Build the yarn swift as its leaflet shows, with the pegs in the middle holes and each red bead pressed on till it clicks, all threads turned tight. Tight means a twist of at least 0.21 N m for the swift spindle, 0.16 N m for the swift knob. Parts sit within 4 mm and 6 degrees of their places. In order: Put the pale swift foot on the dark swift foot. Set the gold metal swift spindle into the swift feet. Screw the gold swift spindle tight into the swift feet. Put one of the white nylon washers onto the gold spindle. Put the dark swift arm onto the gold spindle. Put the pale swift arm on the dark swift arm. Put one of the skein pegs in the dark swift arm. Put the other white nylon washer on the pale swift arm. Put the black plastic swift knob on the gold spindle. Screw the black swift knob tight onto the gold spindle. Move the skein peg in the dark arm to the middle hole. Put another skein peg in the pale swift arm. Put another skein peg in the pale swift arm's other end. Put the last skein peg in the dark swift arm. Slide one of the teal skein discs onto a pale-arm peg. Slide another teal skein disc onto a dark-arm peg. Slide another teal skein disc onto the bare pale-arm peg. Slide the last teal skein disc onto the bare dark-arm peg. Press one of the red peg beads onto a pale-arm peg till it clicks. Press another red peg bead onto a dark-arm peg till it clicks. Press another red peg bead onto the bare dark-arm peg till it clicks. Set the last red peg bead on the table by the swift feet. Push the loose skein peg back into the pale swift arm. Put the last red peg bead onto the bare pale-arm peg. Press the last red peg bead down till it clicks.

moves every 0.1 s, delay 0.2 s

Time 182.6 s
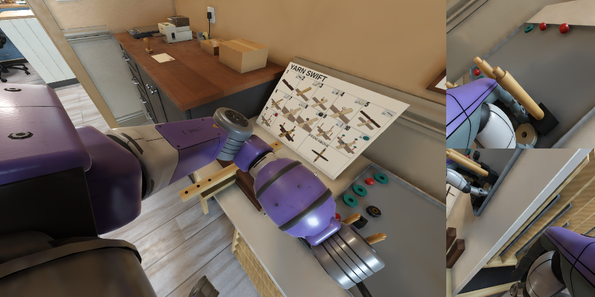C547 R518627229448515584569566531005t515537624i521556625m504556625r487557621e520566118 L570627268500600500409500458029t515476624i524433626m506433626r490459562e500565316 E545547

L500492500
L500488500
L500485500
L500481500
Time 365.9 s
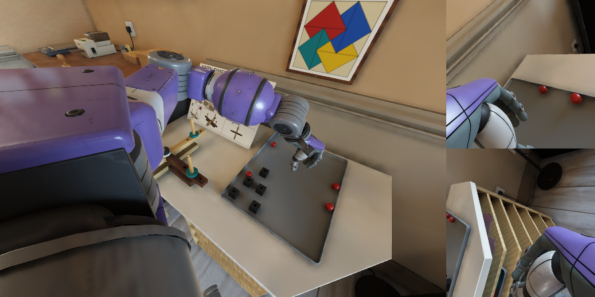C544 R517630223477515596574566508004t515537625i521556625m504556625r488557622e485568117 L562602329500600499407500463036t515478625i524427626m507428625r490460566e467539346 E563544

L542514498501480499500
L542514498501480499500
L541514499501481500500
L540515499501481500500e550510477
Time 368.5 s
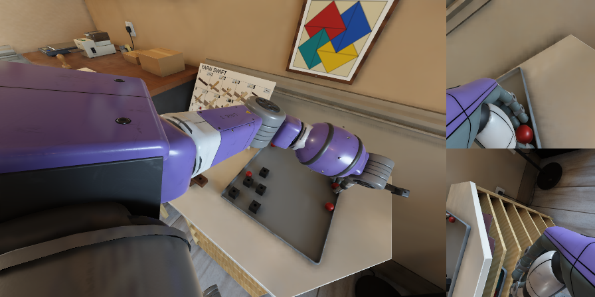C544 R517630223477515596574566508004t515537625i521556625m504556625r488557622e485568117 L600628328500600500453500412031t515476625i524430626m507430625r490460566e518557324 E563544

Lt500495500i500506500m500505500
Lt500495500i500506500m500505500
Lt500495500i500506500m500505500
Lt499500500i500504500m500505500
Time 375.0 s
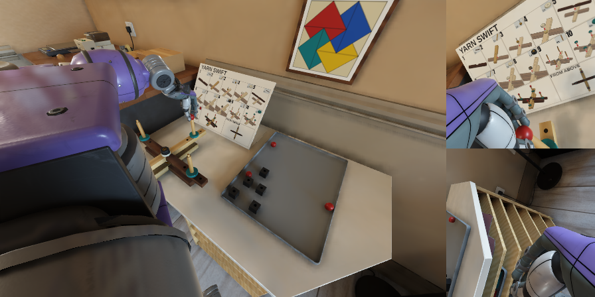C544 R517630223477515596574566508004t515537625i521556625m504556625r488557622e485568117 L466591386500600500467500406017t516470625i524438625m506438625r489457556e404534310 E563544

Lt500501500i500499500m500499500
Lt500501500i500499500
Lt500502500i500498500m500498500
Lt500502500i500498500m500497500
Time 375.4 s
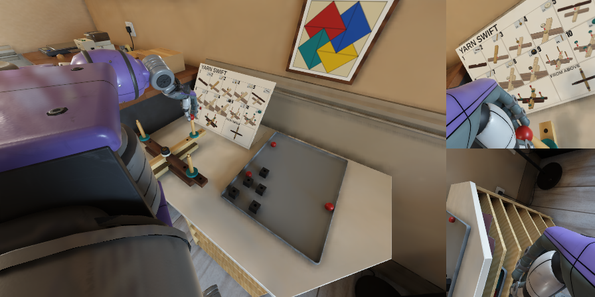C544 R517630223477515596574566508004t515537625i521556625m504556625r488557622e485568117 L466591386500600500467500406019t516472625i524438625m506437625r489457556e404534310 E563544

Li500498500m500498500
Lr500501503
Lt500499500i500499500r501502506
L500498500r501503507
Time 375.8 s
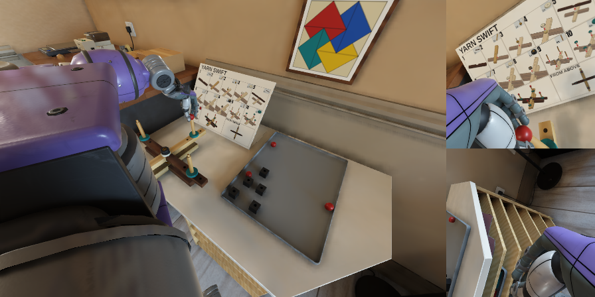C544 R517630223477515596574566508004t515537625i521556625m504556625r488557622e485568117 L466591386500600500467500406024t516474625i524435625m506434625r489457556e404534310 E563544

L500496500r500502506
L500493500r500501504e500502500
L499491500t499496499i500502500m500501500r500500503e500502500
L499491499t499494499i500505500m500505500
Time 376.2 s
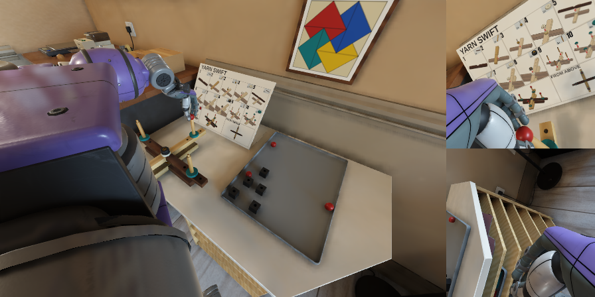C544 R517630223477515596574566508004t515537625i521556625m504556625r488557622e485568117 L466590386500600500467500406023t516473625i524435625m506434625r490460563e404534310 E563544

L499493499
L500496499i500501500m500501500
Lt501490497i499504498m500503498r500500499
Lt500501500i500501500m500501500r500500501
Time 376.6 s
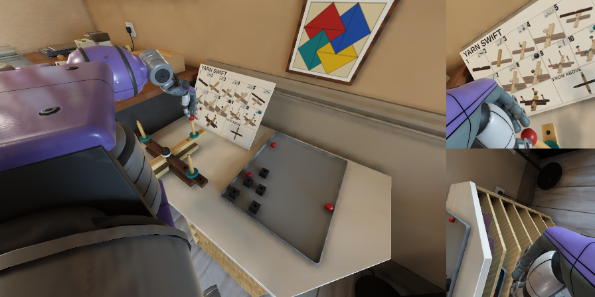C544 R517631223477515596574566508004t515537625i521556625m504556625r488557622e485569117 L465588386500600500467500406014t515467624i524439625m506439625r490460566e403535310 E563544

Lt501496499i499504499m500504499r500500499
Lt500505502i500498501m500499501r500500501
Lt500501500i500499500m500500501
Lt501489496i499505498m499505498r500500499
Lt500498500i501503500m500503500r500500501
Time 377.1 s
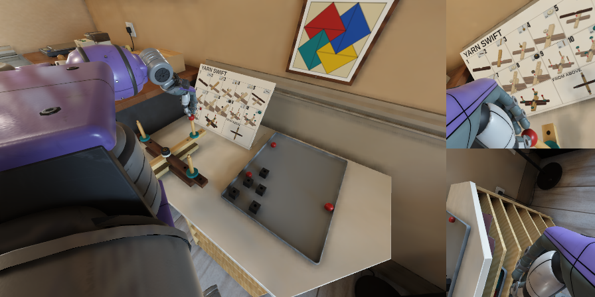C544 R517631223477515596574566508004t515537625i521556625m504556625r488557622e485569117 L466588385500600500467500406009t515465624i523441625m506440625r490460566e403535310 E563544

Lt501493498i500503499m500503498r500500499
Lt501486495i499506498m500506497r500500497
Lt500505502i500498501m500498501r500500501
Lt500499500i500501500m500502500r500500499
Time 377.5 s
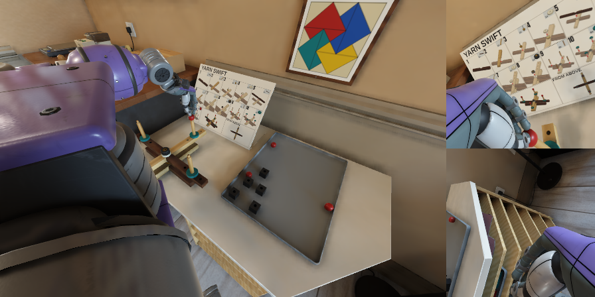C544 R517631223477515596574566508004t515537625i521556625m504556625r488557622e485569117 L466588385500600500467500406000t516459622i523444624m506444624r490460566e403535310 E563544

Lt499509504i501496502m500496503r500500502
Lt500502501i500499501m500499501
L500502501t499505502
L500504501i500501500m500499500
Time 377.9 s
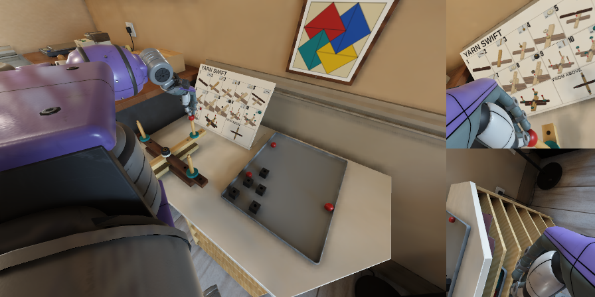C544 R517631223477515596574566508004t515537625i521556625m504556625r488557622e485569117 L466588385500600500467500406002t515460623i523443625m506444625r490460565e403535310 E563544

L500506501
L501507500
L501507501
L501508501m500499501
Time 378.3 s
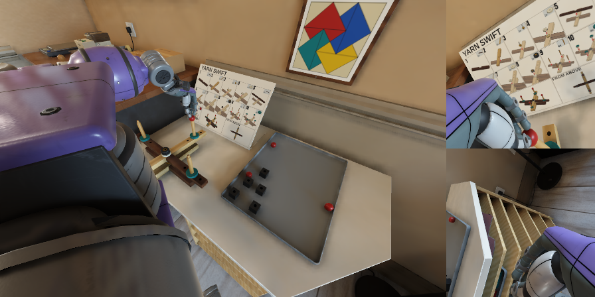C544 R517631223477515596574566508004t515537625i521556625m504556625r488557622e485569117 L466589386500600500467500406005t515463625i523443625m506443625r490460566e404535310 E563544

L500509500
L499509500499500501500
L499511499m501498503
L499512499
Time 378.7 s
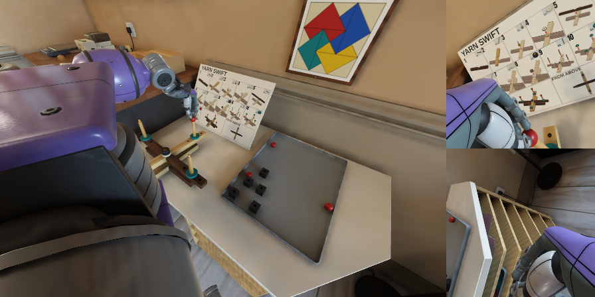C544 R517631223477515596574566508004t515537625i521556625m504556625r488557622e485569117 L466590387501600501467501406005t515464625i524443625m506444624r490460566e404535311 E563544

hold
hold
L498508499t500500499m500497504
L498505498m500496504
L497501498
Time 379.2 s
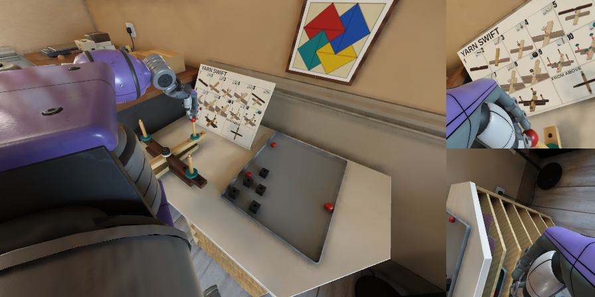C544 R517631223477515596574566508004t515537625i521556625m504556625r488557622e485569117 L466591387500600501467502406006t515464625i524443625m507444624r490460566e404535311 E563544

L498497498t500499500m500495504
L499489498m500497502e499502498
L499482499m500501498
L499478499m500502497
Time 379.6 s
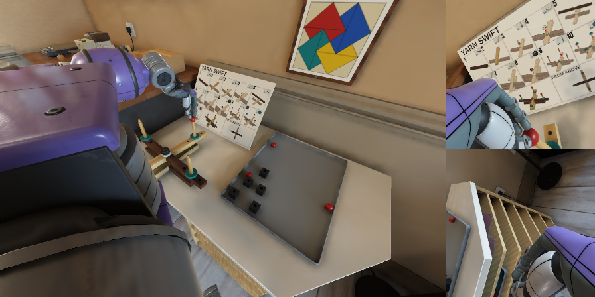C544 R517631223477515596574566508004t515537625i521556625m504556625r488557622e485569117 L466590386500600500467500406007t515464624i524443625m507441628r490460566e404535310 E563544

L500480500m500502498
L500488500
L500496500
hold
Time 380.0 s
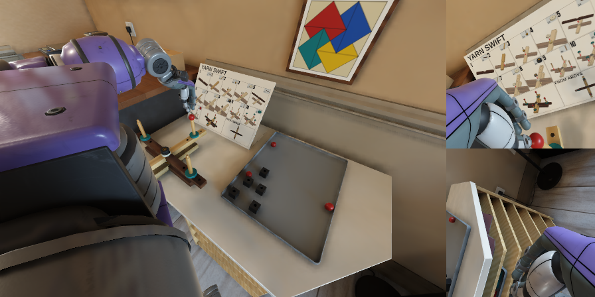C544 R517630223477515596574566508004t515537625i521556625m504556625r488557622e485568117 L465581385500600500467500406006t515464624i524443625m506442625r490460566e403534310 E563544

hold
L506501497t500505500i500495500m500495500
L513502492t500510500i500489500m500490500
L524503484t500512500i500487500m500488500
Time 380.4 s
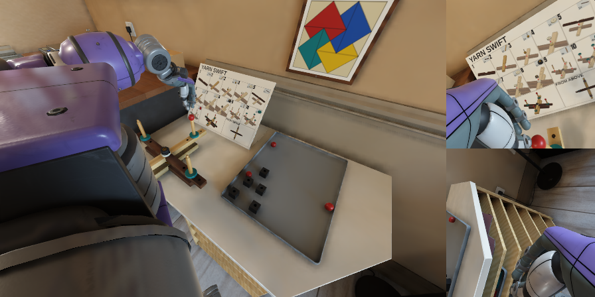C544 R517630223477515596574566508004t515537625i521556625m504556625r488557622e485569117 L465580385500600500467500406006t515464624i524443625m506442625r490460566e403533310 E563544

L534505478i500491500e508502511
L542506474500501500500e509503514
L545507472e514503519
L546508471500501500500e517501522
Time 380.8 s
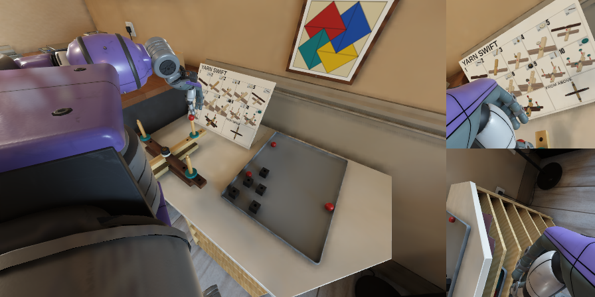C544 R517630223477515596574566508004t515537625i521556625m504556625r488557622e485568117 L474582380500600500467500406029t515475624i524431625m506431625r490460566e405533312 E563544

L545509471e522500525
L545510470e525502527
L545510471500501500500
L545510471
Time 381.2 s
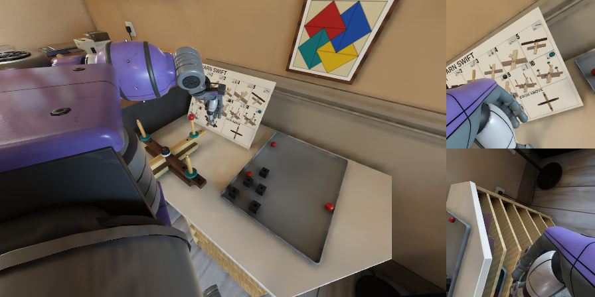C544 R517630223477515596574566508004t515537625i521556625m504556625r488557622e485568117 L493585368500600500466500406032t515476624i524430625m506430625r490460566e412533321 E563544

L546511471499501500500
L545512471
L545512471500501500500
L545513471
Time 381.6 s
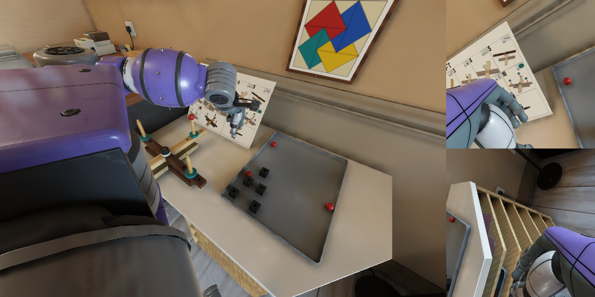C544 R517630223477515596574566508004t515537625i521556625m504556625r488557622e485568117 L511589356500600500465500406032t515476624i524430625m506430625r490460566e427534333 E563544

L544513472
L545514471e557507516
L544514472500501499500e557505510
L545514472
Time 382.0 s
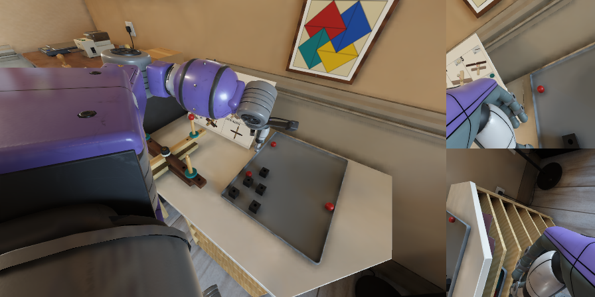C544 R517630223477515596574566508004t515537625i521556625m504556625r488557622e485568117 L532595343500600500464500407032t515476624i524430625m506430625r490460566e455538344 E563544

L544515471500501500500
L544516471
L543516472500501500500
L543516472
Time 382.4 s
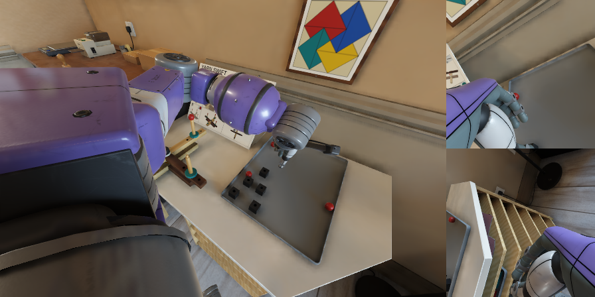C544 R517630223477515596574566508004t515537625i521556625m504556625r488557622e485568117 L548600332500600500463500407032t515476624i524430625m506430625r490460566e473541345 E563544

L544517472e552511483
L544518472500501499500e549510480
L543518472e546510477
L538519475
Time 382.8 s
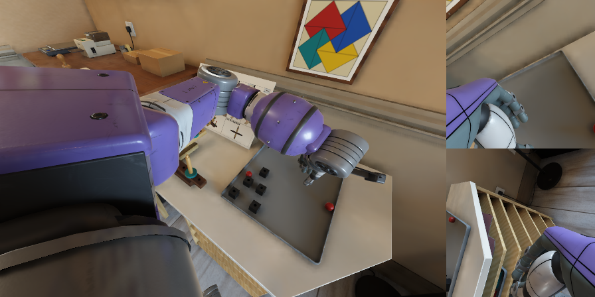C544 R517630223477515596574566508004t515537625i521556625m504556625r488557622e485568117 L568608319500600500463500407032t515476624i524430625m506430625r490460566e501547338 E563544

L533519479500501500500
L522516486
L512511492
L505505497
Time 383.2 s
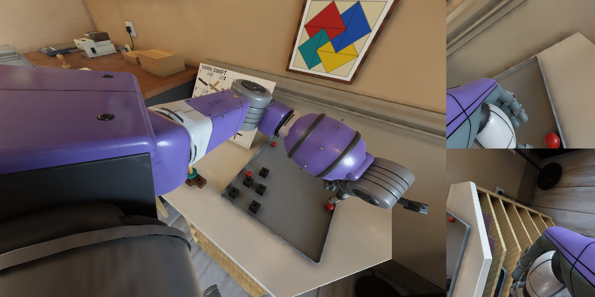C544 R517630223477515596574566508004t515537625i521556625m504556625r488557622e485568117 L582615311499600500462500408032t515476624i524430625m506430625r490460566e513551331 E563544

L502502499
hold
hold
L499501500500502500500t500502500i500498500m500498500
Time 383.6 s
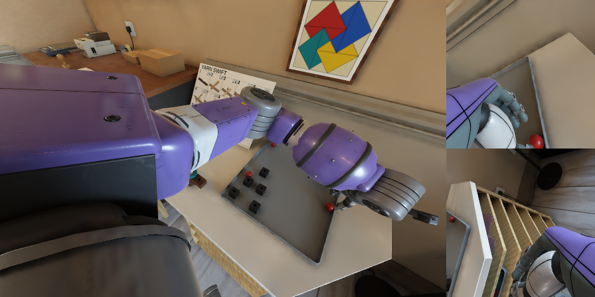C544 R517630223477515596574566508004t515537625i521556625m504556625r488557622e485568117 L586618308500600500461500408032t515476624i524430625m506430625r490460566e516553328 E563544

L499503500500505500500
L499509501500506500500
L500515501500506499500
L500520500
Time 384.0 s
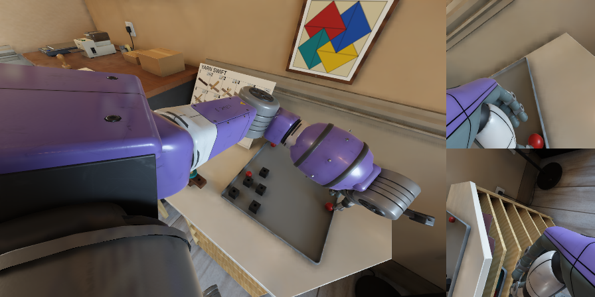C544 R517630223477515596574566508004t515537625i521556625m504556625r488557622e485568117 L585619308500600500457500410035t515478624i524428625m506428625r490460566e515553328 E563544

L500520500500501500500t500498500i500502500m500502500e501507497
L500516500t501496500
L500509500t500498500
Lt500497500i500501500m500502500
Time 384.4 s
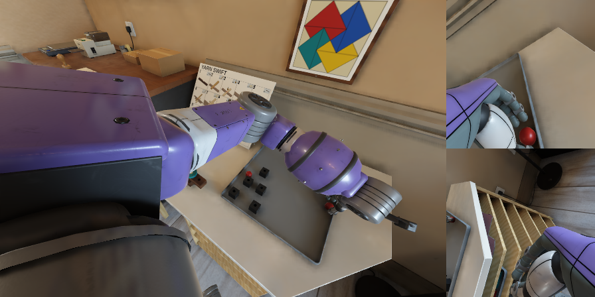C544 R517630223477515596574566508004t515537625i521556625m504556625r488557622e485568117 L585626309500600500454500411034t515477624i524429625m506429625r490460566e514556328 E563544

Lt500501500m500501500
hold
Lt500496500i500505500m500505500
Lt500496500
Lt500496500i500505500m500505500
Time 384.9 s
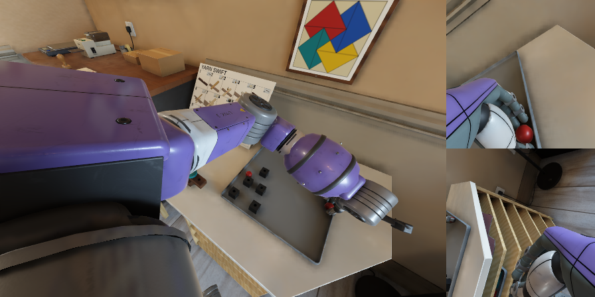C544 R517630223477515596574566508004t515537625i521556625m504556625r488557622e485568117 L585628308500600500454500411030t515476624i524430625m506431625r490460566e514557328 E563544

Lt500496500i500505500m500506500
Li500505500m500505500
Lt500501500i500505500m500506500
Lt500497499i500501499m500502499
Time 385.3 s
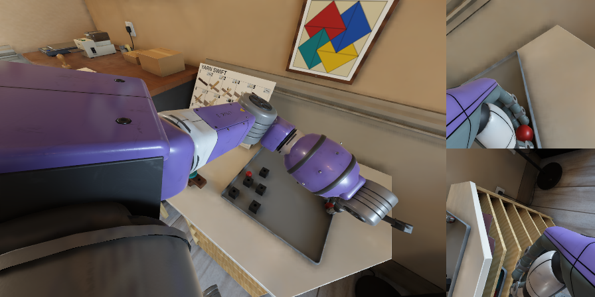C544 R517630223477515596574566508004t515537625i521556625m504556625r488557622e485568117 L585628309500600500454500411020t515471624i524436625m506437626r490460566e514557328 E563544

Lt501492498i499502499m500503498r500500498
Lt501489497r500500497
Li499503499m500503498
Lt500491498i500504499m499504498r500500497
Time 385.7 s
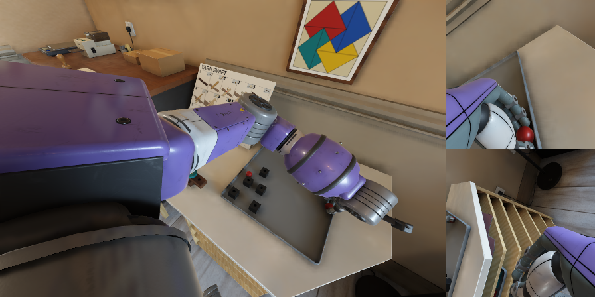C544 R517630223477515596574566508004t515537625i521556625m504556625r488557622e485568117 L585628309500600500454500411018t515472624i524438625m507439626r490460566e514557328 E563544

Lr500500497
hold
Lr500500497
hold
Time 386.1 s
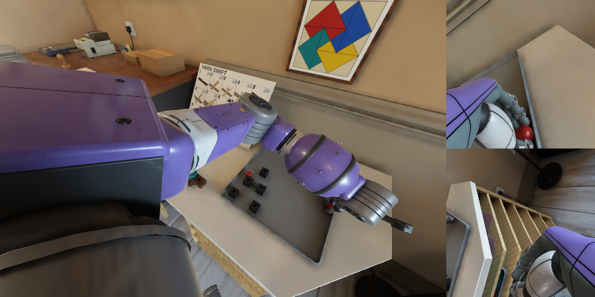C544 R517630223477515596574566508004t515537625i521556625m504556625r488557622e485568117 L585628309500600500454500411017t515470624i524437625m506439625r490460562e514557328 E563544

L500497500i499505499r500499497
L500490500
L496480503500502500500
L490471507500505500500r500499499
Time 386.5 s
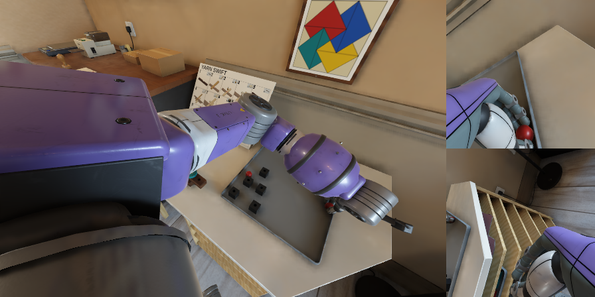C544 R517630223477515596574566508004t515537625i521556625m504556625r488557622e485568117 L585627308500600500454500411017t515470624i524437625m506439625r490460558e514557328 E563544

L479468514500509500500
L469470520500513500500e458476529
L461475524500516500500r500499499e447476529
L457477524499518501500
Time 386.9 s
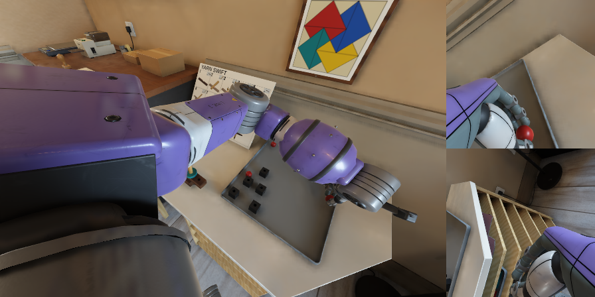C544 R517630223477515596574566508004t515537625i521556625m504556625r488557622e485568117 L581617311500600500448501415017t515470624i524438626m506439625r490458557e508552334 E563544

L454478524499519501500
L452479523500520500500
L452480521500519500500
L452480519500519501500
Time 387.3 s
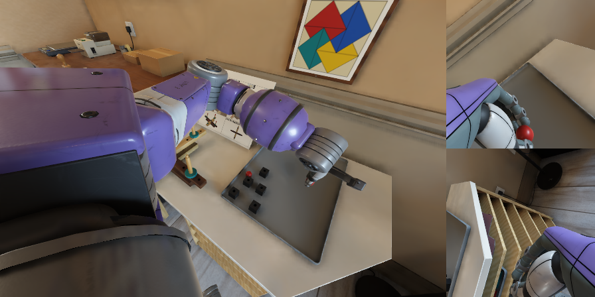C544 R517630223477515596574566508004t515537625i521556625m504556625r488557622e485568117 L564607321500600500428500430017t515470624i524438626m506439625r490457556e483543344 E563544

L453481517499519501500
L453482515499519500500
L451483514500520500500
L449483513500520500500
